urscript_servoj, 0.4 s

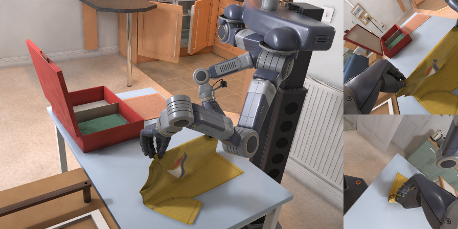R joints -101 87 116 107 -48 -88 -127, 219 122 93, 0 -1 -100, -37 93 0, 0, tips 15 38 125, 20 51 126, 6 49 126, -12 47 122, -28 49 109. L joints 44 52 -19 71 59 -115 -72, 496 355 183, 0 0 -100, -36 93 0, 0, tips 16 -39 125, 21 -53 127, 3 -51 125, -12 -47 122, -28 -49 109. Torso joints 583. Base. Camera 654 1175 776, -20 -86 -48, -98 19 6
servoj([-1.7706, 1.5186, 2.0163, 1.8620, -0.8350, -1.5291, -2.2176]) # right
rq_move(255) # right
set_thumb([0.015, 0.038, 0.125]) # right
set_index([0.020, 0.051, 0.126]) # right
set_middle([0.006, 0.049, 0.126]) # right
set_ring([-0.012, 0.047, 0.122]) # right
set_little([-0.028, 0.049, 0.109]) # right
servoj([0.7762, 0.9048, -0.3359, 1.2477, 1.0295, -2.0070, -1.2589]) # left
rq_move(255) # left
set_thumb([0.016, -0.039, 0.125]) # left
set_index([0.021, -0.053, 0.127]) # left
set_middle([0.003, -0.051, 0.125]) # left
set_ring([-0.012, -0.047, 0.122]) # left
set_little([-0.028, -0.049, 0.109]) # left
set_torso([0.583])
set_base([0.000, 0.000, 0.0000])

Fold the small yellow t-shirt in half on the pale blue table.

servoj([-1.7707, 1.5192, 2.0161, 1.8629, -0.8359, -1.5297, -2.2170]) # right
set_thumb([0.020, 0.075, 0.106]) # right
set_index([0.019, 0.033, 0.116]) # right
set_middle([0.005, 0.037, 0.120]) # right
set_little([-0.028, 0.050, 0.109]) # right
servoj([0.9259, 0.9701, -0.6142, 1.2448, 1.2418, -1.8839, -1.1979]) # left
rq_move(254) # left
set_thumb([0.020, -0.078, 0.105]) # left
set_index([0.019, -0.029, 0.115]) # left
set_middle([0.005, -0.040, 0.120]) # left
set_ring([-0.012, -0.048, 0.122]) # left
set_little([-0.028, -0.050, 0.109]) # left
